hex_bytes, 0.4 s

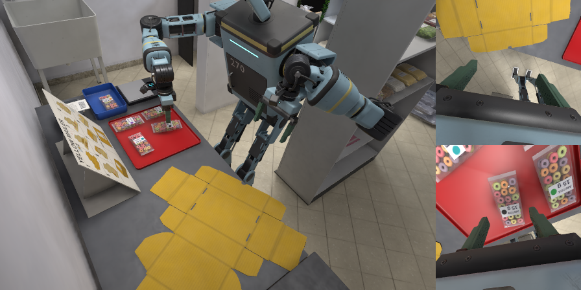R -165 788 929, 0 100 -1, -34 1 94, 75. L 220 577 646, -17 98 -12, -63 -1 78, 110. Base. Camera 1734, 6 72 69, 100 -9 0

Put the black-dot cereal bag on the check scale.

7ED8068CD800800800529800800800800800800000800800800
